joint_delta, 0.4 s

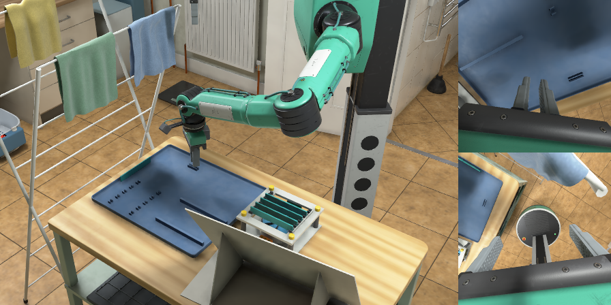R joints 108 25 -86 105 -71 97 -98, 500 -39 1297, 0 0 -100, 0 -100 0, 110. L joints 78 65 -98 110 78 -74 61, 512 355 983, 0 0 -100, 23 -97 0, 16. Torso joints 781. Base. Camera 503 1781 2018, -5 -82 -58, -100 6 1

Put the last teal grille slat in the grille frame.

R500500500501500500501500 L505360519362523484659500 B500500500
